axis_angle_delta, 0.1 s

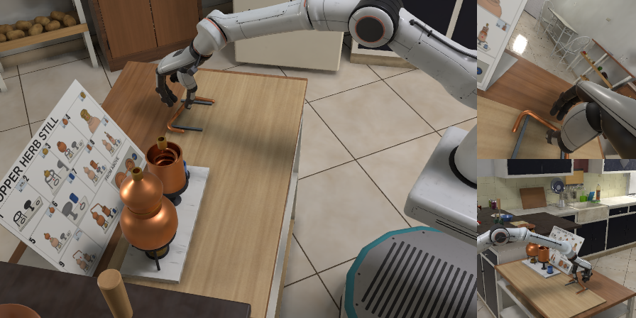R 893 157 822, -1 0 -100, 99 16 -1, 32, tips 21 39 177, 34 93 178, 9 93 178, -14 57 94, -30 55 84. Camera 59 1012 1788, 41 -56 -72, -82 -56 -3

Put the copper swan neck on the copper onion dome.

position: 0.0 0.1 0.0; rotation: -0.38 -0.90 -0.24 0.1; gripper: 3.2; thumb: 0.0 0.0 0.0; index: 0.0 0.0 0.0; middle: 0.0 0.0 0.0; ring: 0.0 0.0 0.0; little: 0.0 0.0 0.0
